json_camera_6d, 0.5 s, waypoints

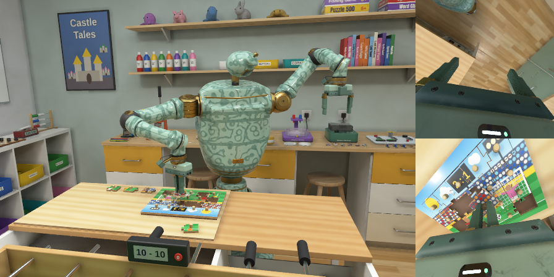R -117 215 1303, 3 98 21, -81 -10 58, 10. L 592 -124 1433, 2 98 21, 99 -6 15, 110. Base. Camera 555, -2 -98 -21
{"right": {"position": [-0.117, 0.215, 1.303], "rotation": [-0.589, 0.189, -0.785, -0.807, -0.101, 0.582], "gripper": 0.010}, "left": {"position": [0.592, -0.124, 1.433], "rotation": [-0.161, -0.205, 0.965, 0.987, -0.058, 0.152], "gripper": 0.110}, "base": [0.000, 0.000, 0.000]}

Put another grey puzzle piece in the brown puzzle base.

{"right": {"position": [-0.048, 0.229, 1.275], "rotation": [-0.731, 0.168, -0.662, -0.682, -0.131, 0.720], "gripper": 0.000}, "left": {"position": [0.591, -0.124, 1.433], "rotation": [-0.161, -0.206, 0.965, 0.987, -0.057, 0.152], "gripper": 0.110}, "base": [0.000, 0.000, 0.000]}
